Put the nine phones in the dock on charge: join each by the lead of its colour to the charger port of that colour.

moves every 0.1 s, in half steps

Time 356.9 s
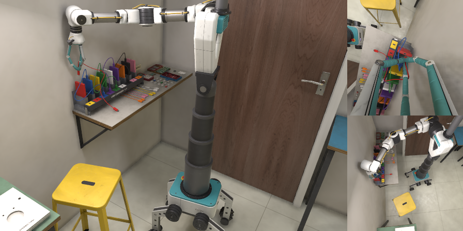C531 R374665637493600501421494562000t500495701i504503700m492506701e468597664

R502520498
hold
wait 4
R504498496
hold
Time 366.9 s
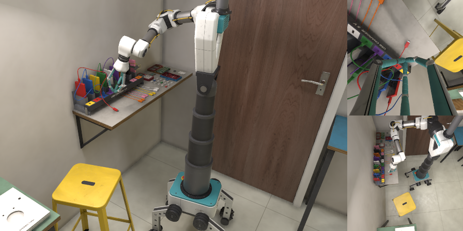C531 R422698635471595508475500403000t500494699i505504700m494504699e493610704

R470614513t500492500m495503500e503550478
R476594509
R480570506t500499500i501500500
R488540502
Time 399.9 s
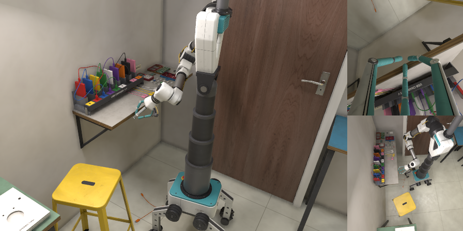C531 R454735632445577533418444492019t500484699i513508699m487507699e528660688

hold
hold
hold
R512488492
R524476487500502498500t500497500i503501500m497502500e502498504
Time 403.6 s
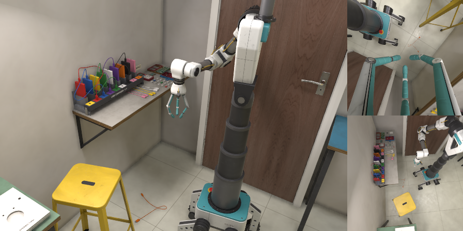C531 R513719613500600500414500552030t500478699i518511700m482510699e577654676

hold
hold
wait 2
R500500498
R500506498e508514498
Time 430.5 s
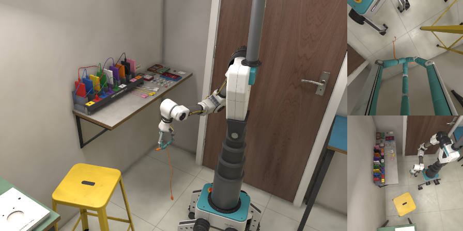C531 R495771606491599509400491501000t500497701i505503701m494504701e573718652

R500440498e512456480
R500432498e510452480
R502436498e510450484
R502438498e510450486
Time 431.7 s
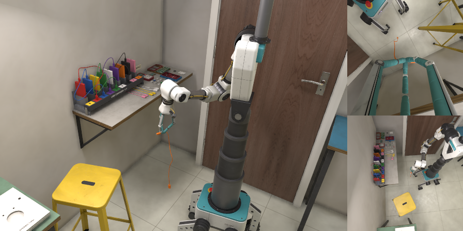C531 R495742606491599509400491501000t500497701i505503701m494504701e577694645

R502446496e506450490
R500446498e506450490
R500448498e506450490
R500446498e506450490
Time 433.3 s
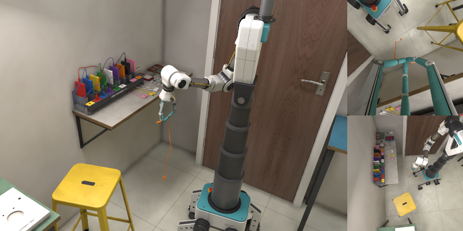C531 R495724606491599509400491501000t500497701i505503701m494504701e580675638

hold
hold
hold
hold
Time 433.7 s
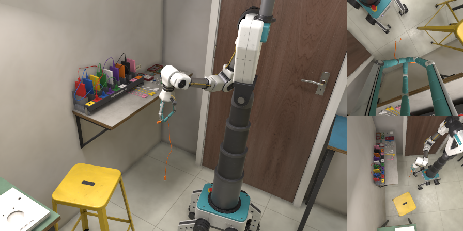C531 R495724606491599509400491501000t500497701i505503701m494504701e580675638

hold
hold
hold
hold
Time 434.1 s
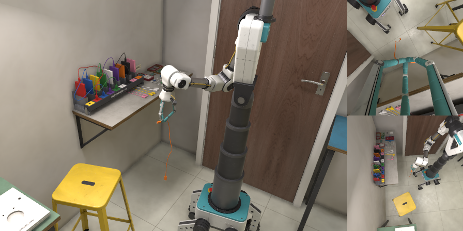C531 R495724606491599509400491501000t500497701i505503701m494504701e580675638

hold
hold
hold
hold
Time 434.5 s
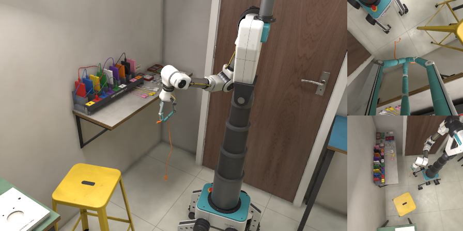C531 R495724606491599509400491501000t500497701i505503701m494504701e580675638

hold
hold
hold
hold
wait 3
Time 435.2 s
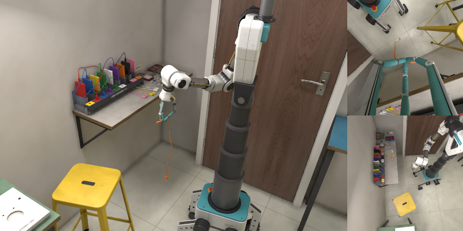C531 R495724606491599509400491501000t500497701i505503701m494504701e580675638

B506499500
B518496500
B532493500
B544491500
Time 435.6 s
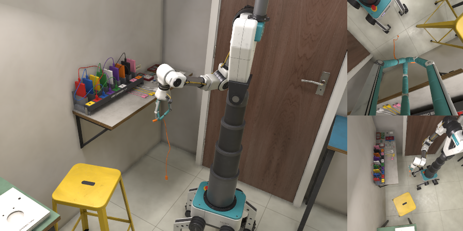C531 R487723611491599509400491501000t500497701i505503701m494504701e574675642

B553489500
B558488500
B558489500
B553490500
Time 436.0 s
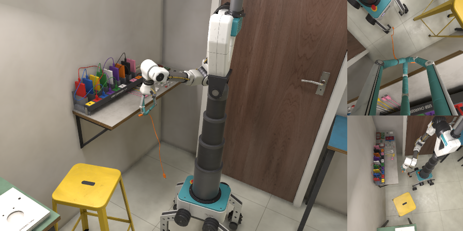C531 R468724623491599509400491501000t500497701i505503701m494504701e553675655

B545491500
B534493500
B520496500
hold
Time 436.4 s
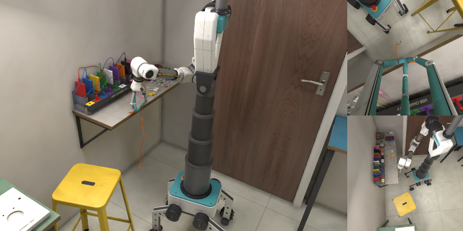C531 R454724631491599509400491501000t500497701i505503701m494504701e540675663

hold
hold
hold
hold
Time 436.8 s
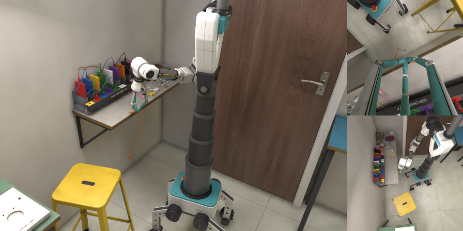C531 R454724630491599509400491501000t500497701i505503701m494504701e540675662

hold
hold
hold
hold
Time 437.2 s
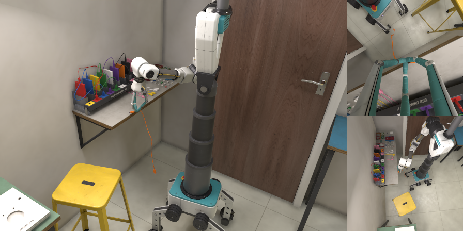C531 R454724631491599509400491501000t500497701i505503701m494504701e540675663

hold
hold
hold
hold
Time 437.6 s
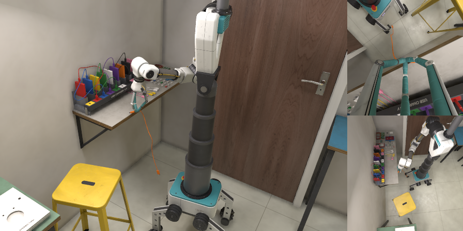C531 R454724631491599509400491501000t500497701i505503701m494504701e540675663

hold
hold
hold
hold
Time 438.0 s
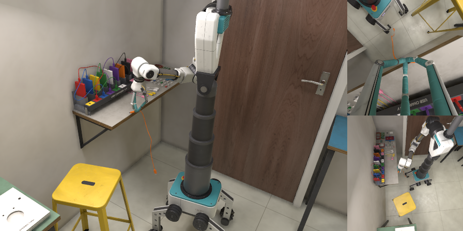C531 R454724631491599509400491501000t500497701i505503701m494504701e540675663

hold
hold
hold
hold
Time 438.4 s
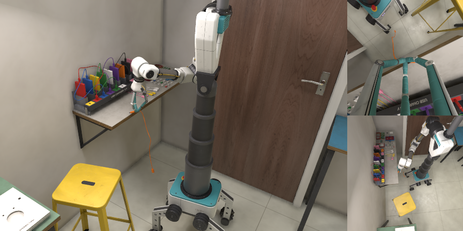C531 R454724631491599509400491501000t500497701i505503701m494504701e540675663

R500478494498494502500
R500454490496486506500
R498422484492476510500
R496400480490466512500
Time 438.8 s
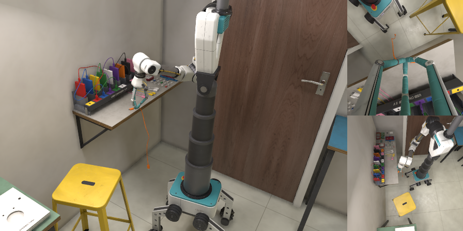C531 R454715629487599505401487493000t500497701i505503701m494504701e539674664

R497382478486460514500
R495374476486458516500e471476549
R495368476486456518500e454458581
R495366476486456518500e437436607
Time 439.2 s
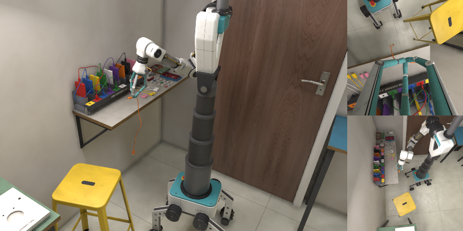C531 R452694625477597493408476470000t500497700i505503701m494504701e535671672

R493366476484458514500e425416616
R493368478484460510500e419400616
R491366478484460508500e417384612
R490366480484460506500e423372608
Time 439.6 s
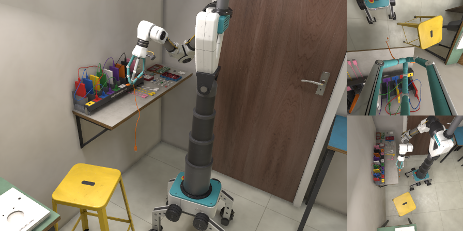C531 R450672620474594479419466452000t500497700i505503701m494504701e521655691

R488366480484462508500e434360604
R488366482482464510500e450370587
R488366482482466514500e467400561
R486366482482466518500
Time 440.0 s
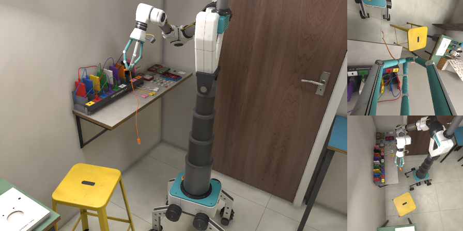C531 R448652617474591466431458441000t500497700i505503701m494504701e511634705

R486366482483468524500
R486368482483470526500
R486374484485474528500
R484384486487478530500
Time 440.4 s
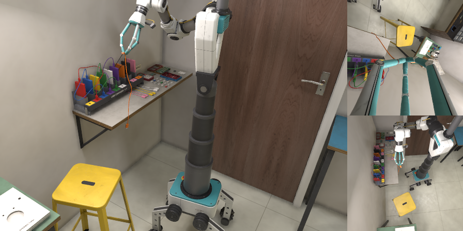C531 R444627614468582452451442435000t500497700i505503701m494504701e507625708

R480406490491486528500
R474430493493492524500
R470450499496496516500
R466464501496498508500
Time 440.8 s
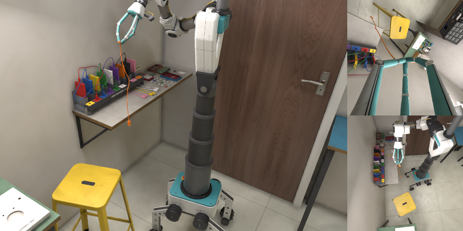C531 R439615613460575447462434435000t500497700i505503701m494504701e505622708

R462472503498498504500
R460478505498498502500
R458482507
R458484507
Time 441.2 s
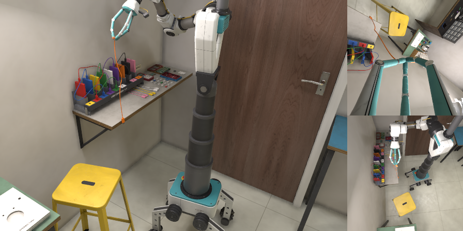C531 R432612615460574446464433435000t500497700i505503701m494504701e502619707

R458486507e486496490
R458488505
R458488507
R458486507
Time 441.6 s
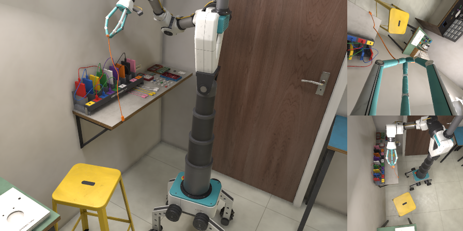C531 R425610616460574446464433435000t500497700i505503701m494504701e499618705

R458486507
R462488505
R474492503
hold
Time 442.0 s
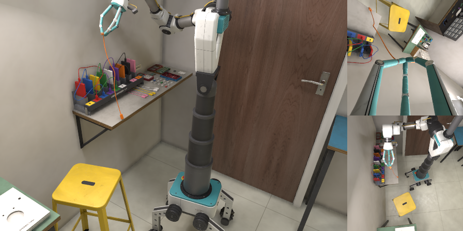C531 R419608618460574446464433435000t500497700i505503701m494504701e496616704

hold
hold
hold
hold
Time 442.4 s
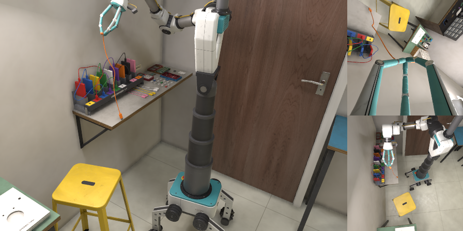C531 R419608618460574446464433435000t500497700i505503701m494504701e496616704

R502498494
hold
hold
hold
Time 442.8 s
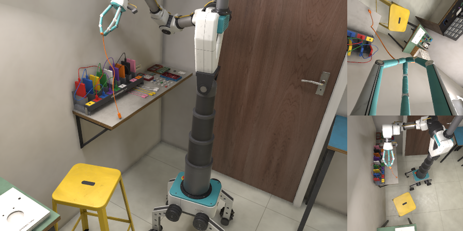C531 R419608618460574446464433435000t500497700i505503701m494504701e496616704

hold
hold
hold
hold
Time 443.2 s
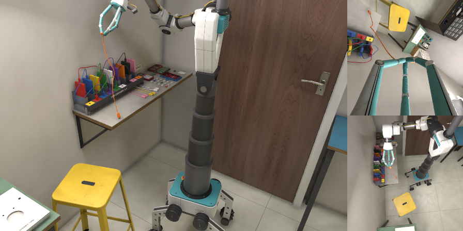C531 R419608618460574446464433435000t500497700i505503701m494504701e496616704

hold
hold
hold
hold
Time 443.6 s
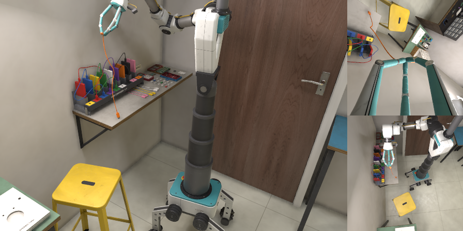C531 R419608618460574446464433435000t500497700i505503701m494504701e496616704

hold
hold
hold
hold
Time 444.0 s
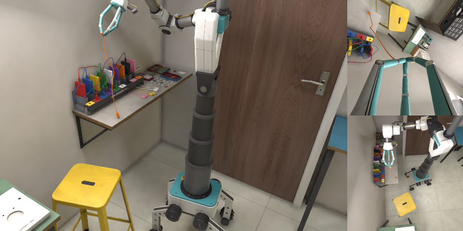C531 R419608618460574446464433435000t500497700i505503701m494504701e496616704

hold
hold
R484500496
R466504493
R450508495
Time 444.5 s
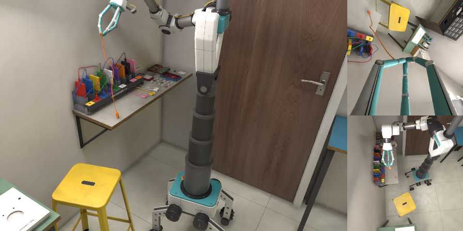C531 R416608617460574446464433435000t500497700i505503701m494504701e495615703

R446514499
R458528511502502498500
R475542523504504496500
R495552536504506494500
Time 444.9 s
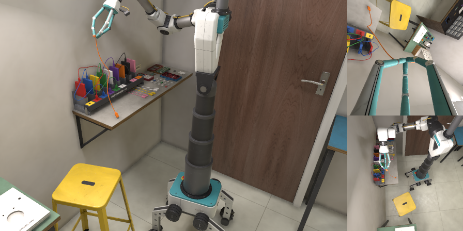C531 R409613619461575447463434435000t500497700i505503701m494504701e493616701

R509558544504506494500
R517560546504506494500
R521562549506506494500
R521562547506506494500
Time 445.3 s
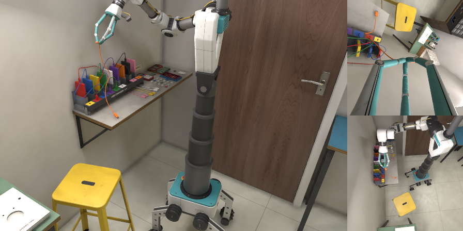C531 R410622626462577449459437435000t500497700i505503701m494504701e500620705

R523562547508504494500
R523560547510504494500
R525562547512502494500
R527562549514502494500
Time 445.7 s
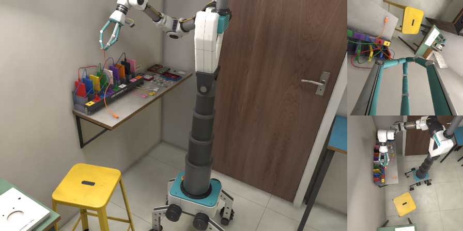C531 R414634636463581455454442433000t500497700i505503701m494504701e507624709

R529564549514500494500
R529562549516498494500
R529562549518498496500
R531562547520498496500
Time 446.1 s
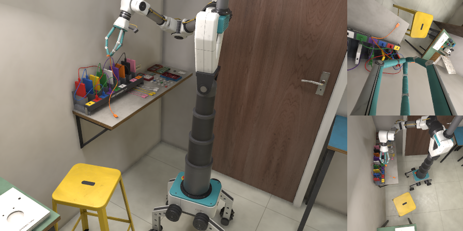C531 R418644645466585461453448428000t500497700i505503701m494504701e514625713

R533564545520498496500
R531562547520498496500
R531562547520498496500
R529564545520498496500
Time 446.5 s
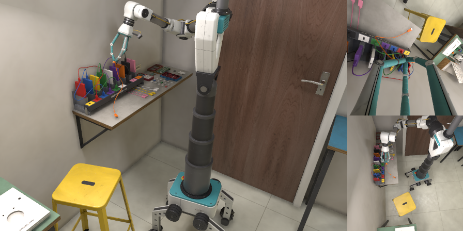C531 R424657655468590472453459422000t500497700i505503701m494504701e521627716

R529566539520496496500
R527572527520494494500
R524576515520490494500
R518580498518488492500
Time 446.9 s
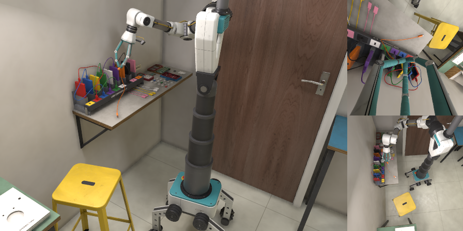C531 R429669661471594481455469416000t500497700i505503701m494504701e526629717

R514580484518486490500
R511576474516484490500
R509574466516482490500
R507574462514482490500
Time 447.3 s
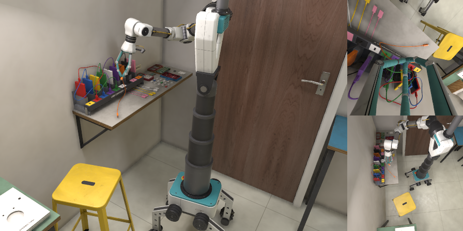C531 R431683659478597488461480410000t500497700i505503701m494504701e523633714

R505574460514482488500
R505572458512482488500
R503570456512484490500
R503566456510486490500
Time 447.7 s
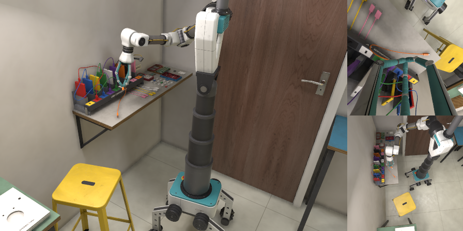C531 R432696653486599493470489405000t500497700i505503701m494504701e518637707

R503564454508486490500
R501560456506488490500
R499558454506490490500
R497556452506490492500
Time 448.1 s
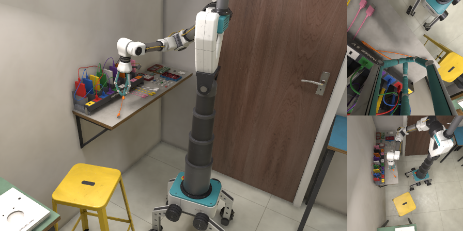C531 R433707646492600497477495403000t500497700i505503701m494504701e513641701

R497556452504490492500
R497554452504490492500
R499554454504492492500
R499546456504494494500
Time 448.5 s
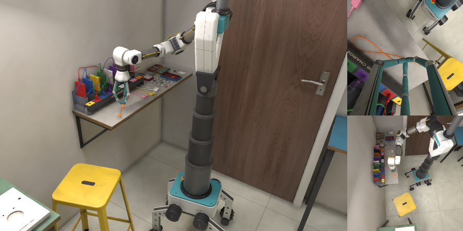C531 R432717638498600499482499402000t500497700i505503701m494504701e508644693

R501538462502496496500
R501530466
R501528470500498498500
R503526468
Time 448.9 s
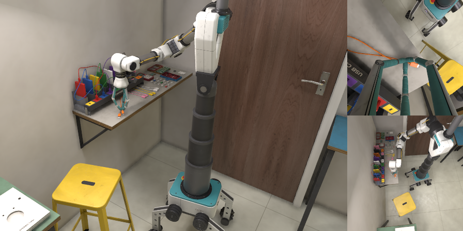C531 R433723632500600500484500401000t500497700i505503701m494504701e506647688

R503522470
R503514478
hold
Rt500509497i490493495m511493495
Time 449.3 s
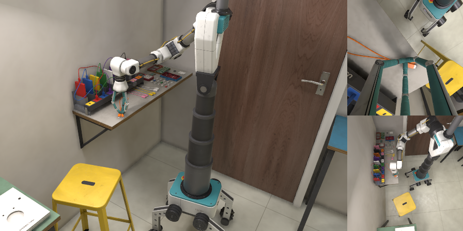C531 R433726629500600500484500401000t500497700i505503701m494504701e505648685

R502500498t500508498i491494496m510493496
Rt500508497
hold
hold
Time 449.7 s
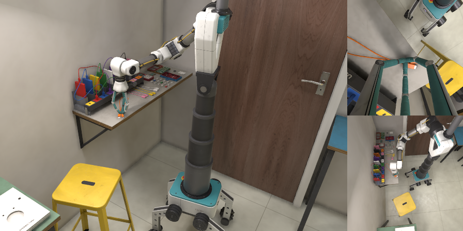C531 R433727629500600500484500401000t500497701i505503701m494504702e505648685

hold
hold
R500498500
hold
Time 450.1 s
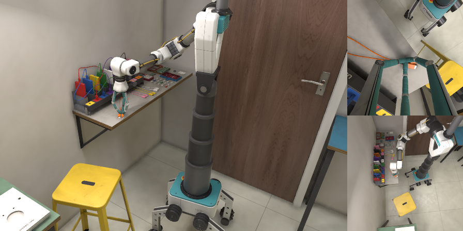C531 R433727629500600500484500401000t500497700i505503701m494504702e505648685

hold
hold
R514498504502502500500
R526498511
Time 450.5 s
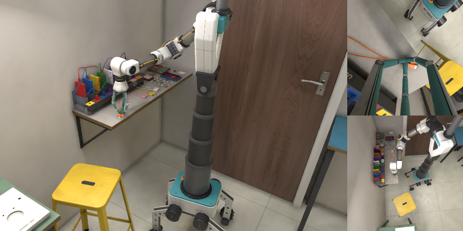C531 R433727629500600500484500401000t500497700i505503701m494504702e505648685

R538498515500504500500
R540496517
R540498517500504500500
R536498513
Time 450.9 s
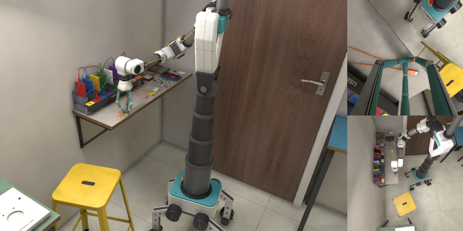C531 R438726632500600500482500402000t500497700i505504701m494504702e510649689

R532500505
R524500499500502500500
R516502496
R508500496
